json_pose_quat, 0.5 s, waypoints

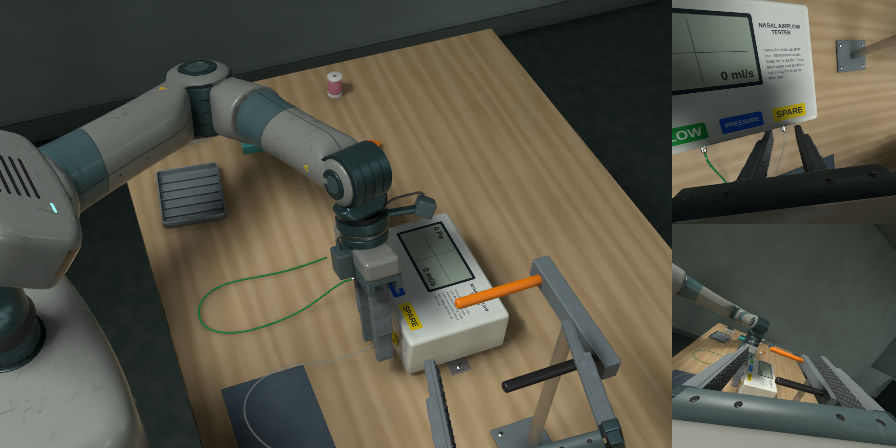R 448 -239 330, 49 87 -7, 83 -44 34, 128. L 485 3 40, -9 -33 -94, -24 -91 34, 40. Camera 39 -554 1056, 38 56 -74, 82 -57 -1
{"right": {"position": [0.448, -0.239, 0.330], "rotation": [0.237, -0.559, -0.472, -0.639], "gripper": 0.128}, "left": {"position": [0.485, 0.003, 0.040], "rotation": [0.172, 0.977, -0.125, -0.022], "gripper": 0.040}}

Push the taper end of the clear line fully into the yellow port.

{"left": {"position": [0.483, 0.017, 0.095]}}
